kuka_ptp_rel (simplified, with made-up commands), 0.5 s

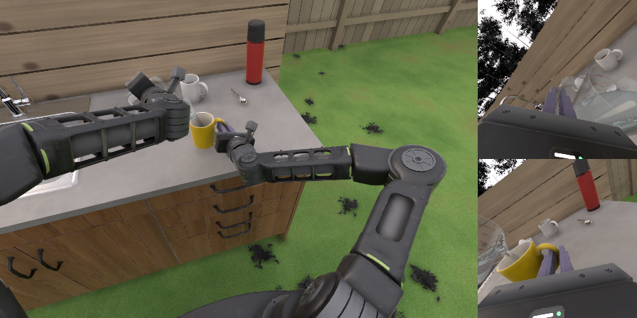R joints 58 58 71 129 14 -59 116, 657 -156 92, 97 5 -25, -2 -96 -28, 11. L joints -10 29 29 103 63 -66 45, 684 56 272, 94 25 -22, -8 -48 -87, 9. Torso joints 535. Camera 49 -24 631, 63 -20 -75, -30 -96 0

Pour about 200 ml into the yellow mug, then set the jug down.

R: GRIP(0.0)
L: PTP_REL {A1 -1.97, A2 1.09, A3 -0.44, A4 -1.15, A5 -0.67, A6 -2.54, A7 -2.97}
L: GRIP(0.0)
